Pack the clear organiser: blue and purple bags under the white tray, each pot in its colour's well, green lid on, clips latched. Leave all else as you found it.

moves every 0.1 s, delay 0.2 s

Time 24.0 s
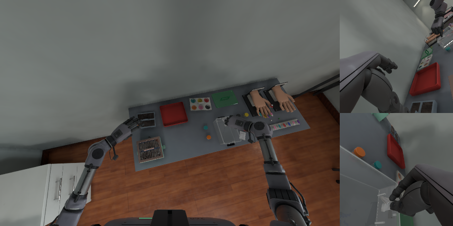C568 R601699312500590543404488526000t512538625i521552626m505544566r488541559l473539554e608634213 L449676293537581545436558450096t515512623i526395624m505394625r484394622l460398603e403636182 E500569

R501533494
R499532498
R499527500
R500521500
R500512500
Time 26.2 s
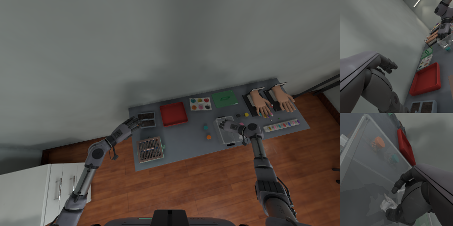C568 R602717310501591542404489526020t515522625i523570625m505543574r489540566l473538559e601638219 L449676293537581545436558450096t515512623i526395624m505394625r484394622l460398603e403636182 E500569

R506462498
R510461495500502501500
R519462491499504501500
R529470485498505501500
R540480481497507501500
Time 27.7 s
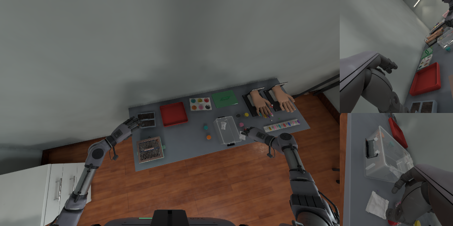C568 R637709294507594534413489548020t515522625i523570625m505544574r489540566l473538559e620623211 L449676293537581545436558450096t515512623i526395624m505394625r484394622l460398603e403636182 E500569

hold
Rt500498500i500502500
Rt500495500i501505500
Rt500492500i501508500
hold
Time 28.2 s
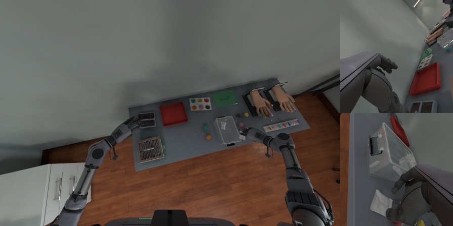C568 R637712294508594534413490548020t515522625i523571625m505544574r489540566l473538559e619624212 L449676293537581545436558450096t515512623i526395624m505394625r484394622l460398603e403636182 E500569

hold
hold
R500501500
R500509501
R500516501499499501500
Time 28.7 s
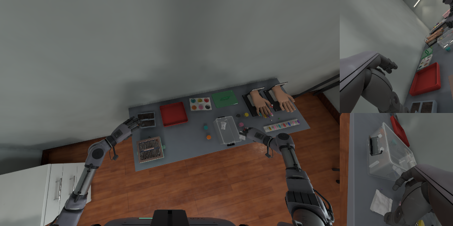C568 R637712294508594534413490548032t515514625i523579625m505544574r489540566l473538559e619624212 L449676293537581545436558450096t515512623i526395624m505394625r484394622l460398603e403636182 E500569

R499518501
R500513501
R500507500
R499505499
hold
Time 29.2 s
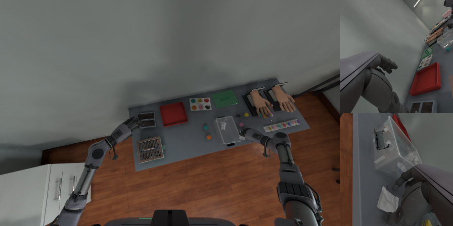C568 R637718294507594533412490547030t515516624i523579625m505543574r489540566l473538559e615627219 L449676293537581545436558450096t515512623i526395624m505394625r484394622l460398603e403636182 E500569

Rt501498500
Rt501502500i500499500
R498502499t501505500i500495500
R498500499
Ri499495500
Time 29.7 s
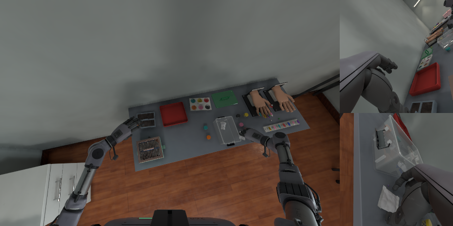C568 R637718294508594533412491547030t514516624i523579625m505543574r489540566l473538559e615627219 L449676293537581545436558450096t515512623i526395624m505394625r484394622l460398603e403636182 E500569

Rt501504500i499495500
R499500500t501504500
Ri500495500
Rt501504500i500495500
Rt501504500i500495500
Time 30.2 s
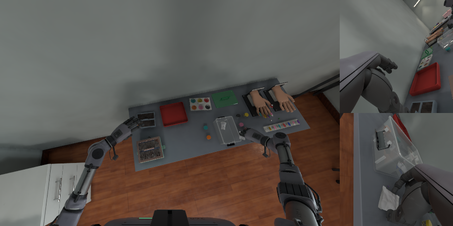C568 R637718294507594533412490547020t514521624i523570626m505544574r489540566l473538559e615627219 L449676293537581545436558450096t515512623i526395624m505394625r484394622l460398603e403636182 E500569

Ri500495500
Rt500504500i499495500
Rt500504500i499495500
Rt500504500i499495500
Rt500504500i499495500
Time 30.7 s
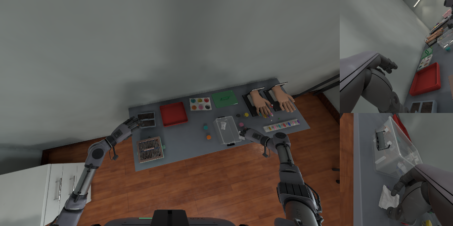C568 R637718294507594533412490547012t515526624i522563626m505543574r489540566l473538559e615627219 L449676293537581545436558450096t515512623i526395624m505394625r484394622l460398603e403636182 E500569

Rt500504500i499495500
Rt500504500i499494500
Rt500504500i499494500
Rt500505500i499493499
Rt500505500i499493498
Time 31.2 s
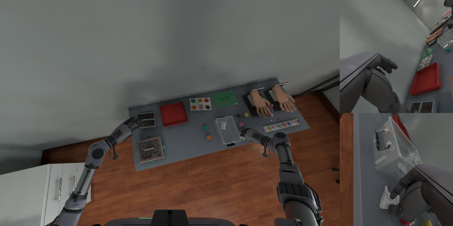C568 R637718294507594533412490547004t515531624i521557626m505543574r489540566l473538559e615627219 L449676293537581545436558450096t515512623i526395624m505394625r484394622l460398603e403636182 E500569

Rt500505500i499493498
R500493500t501506500
R501481500t501507500i500499500
R500470500500501500500t501508499
R498464500501502499500t501509499
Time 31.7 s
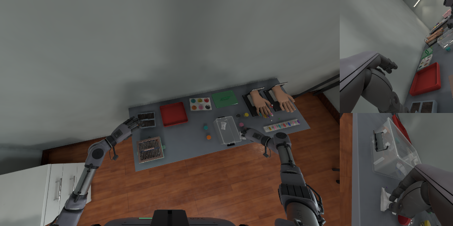C568 R637716294507594533412490547000t514535625i521550626m505544574r489540566l473538559e616627218 L449676293537581545436558450096t515512623i526395624m505394625r484394622l460398603e403636182 E500569

R491464500501505499500t501509499
R481467501501510499500
R472476501502515499500t501507498i499491497m500500499r500500499
R466485502503517499500t502510497i499487496m500500497r500500497l500500498
R465493503503518499500
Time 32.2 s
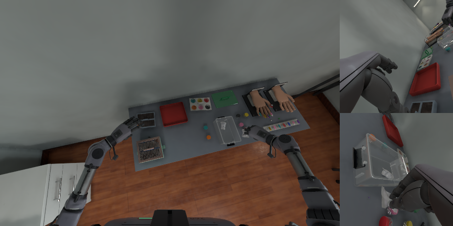C568 R632699294512594533418491556000t514541626i521555627m505543574r489540566l473538559e626616202 L449676293537581545436558450096t515512623i526395624m505394625r484394622l460398603e403636182 E500569

R465496504503518499500m500500497r500500497l500500497
R467498504504518499500m500500497r500500497
R468500503504518498500m500500497l500500498
R472503503503516498500m500500497r500500497l500501498
R479508503502512498500m500500497r500501498
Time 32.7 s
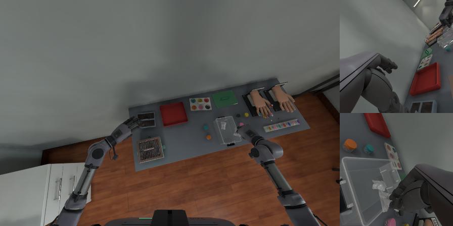C568 R616696295524592532438489578000t513539626i521553626m505544570r489540562l473538556e618622188 L449676293537581545436558450096t515512623i526395624m505394625r484394622l460398603e403636182 E500569

R489510502501507498500i499489496l500501498
R496507500r500501499
R499503500500501500500
R501500500i499489496
hold
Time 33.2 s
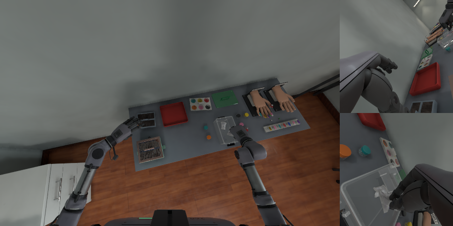C568 R608699296531590530450488586000t513539626i521552626m505544566r488541559l473539553e600636184 L449676293537581545436558450096t515512623i526395624m505394625r484394622l460398603e403636182 E500569

hold
hold
hold
R501500500
hold
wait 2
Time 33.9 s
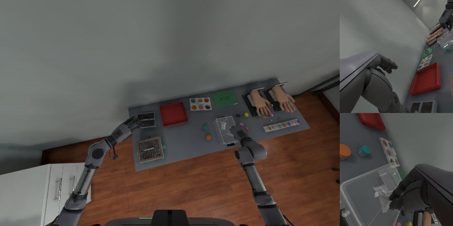C568 R608699296530591530451488586000t513539626i521552626m505544566r488542559l473539553e600636184 L449676293537581545436558450096t515512623i526395624m505394625r484394622l460398603e403636182 E500569

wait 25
R498513502
R496525504
R496533503
R498533501
R500529499
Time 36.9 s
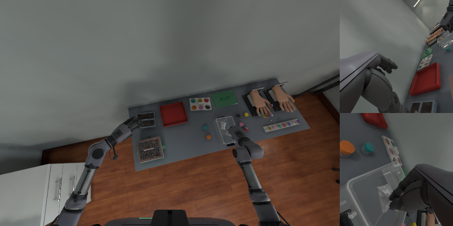C569 R607706297530591530451488586000t513539626i521552626m505544566r488542559l473539553e597638186 L449676293537581545436558450096t515512623i526395624m505394625r484394622l460398603e403636182 E500569

R500522500
R500512500
hold
hold
hold
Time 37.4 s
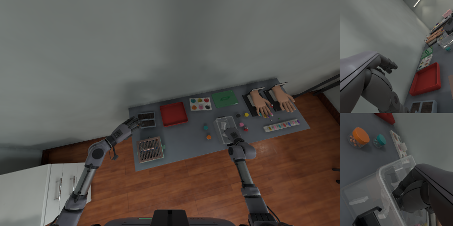C568 R607717297530590530451488586000t513538626i521552626m505544566r488542559l473539553e590642190 L449676293537581545436558450096t515512623i526395624m505394625r484394622l460398603e403636182 E500569

hold
Rt503505498i500497499m500500502r500500502l500499502
Rt502493499i501509500m500500505r500499505l500499504
Rt502485499i501516501m500500506r500499506l500499505
Rt502484498i502517499m500500506r500499505l500499505
Rt501488499i502518498
Ri501508499
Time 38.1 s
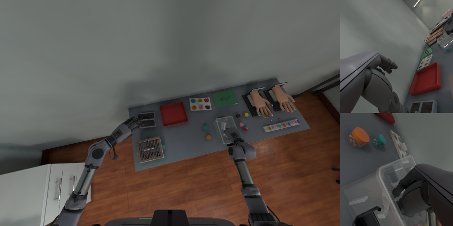C568 R607716297530591530451488586000t514536625i521553626m505543570r489541562l473538556e590642190 L449676293537581545436558450096t515512623i526395624m505394625r484394622l460398603e403636182 E500569

Rt500499500i500503500
hold
hold
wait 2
R500485501
R499470502500501500500
